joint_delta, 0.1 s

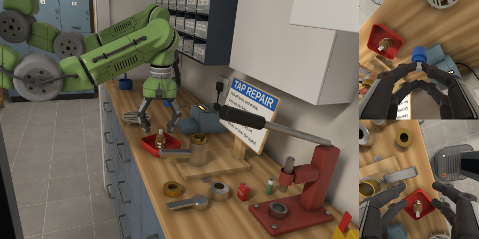R joints -17 -21 76 59 120 148 -37, 459 -83 141, 1 1 -100, -99 11 -1, 48, tips 18 -32 147, 18 32 146, -18 32 147, -18 -32 146. L joints -2 -23 81 59 141 127 24, 533 155 186, 27 -12 -96, 42 91 0, 4, tips 18 9 146, 18 -10 147, -18 -5 145, -18 5 145. Torso joints 844. Base. Camera 379 -820 477, 17 90 -39, 98 -16 6

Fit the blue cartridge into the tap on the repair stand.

R576441554511473527460499t500500500i500500500m500500500r500501500 L441557485459509506470496t500477488i500531482m500525483r500475483 B500500500
